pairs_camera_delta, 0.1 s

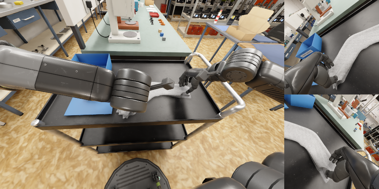R 214 -33 472, -5 62 78, -35 -75 57, 32, tips 15 23 124, 21 71 125, 4 70 125, -13 69 122, -28 70 109. L -53 36 397, -5 63 78, 35 74 -57, 32, tips 15 -23 124, 21 -71 125, 4 -70 125, -13 -69 122, -28 -69 109. Base. Head -16 40. Camera 1229, 5 -62 -78

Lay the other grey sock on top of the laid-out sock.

R: position x=-1 y=+0 z=+0 grip=-2 thumb thumb_x=+0 thumb_y=+1 thumb_z=+0 index index_x=+0 index_y=-1 index_z=+0 middle middle_x=+0 middle_y=+0 middle_z=+0 ring ring_x=+0 ring_y=+0 ring_z=+0 little little_x=+0 little_y=+2 little_z=+0 | L: position x=+0 y=+0 z=+0 grip=-1 thumb thumb_x=+0 thumb_y=-1 thumb_z=+0 index index_x=+0 index_y=+1 index_z=+0 middle middle_x=+0 middle_y=+0 middle_z=+0 ring ring_x=+1 ring_y=-1 ring_z=+0 little little_x=+1 little_y=-3 little_z=-1
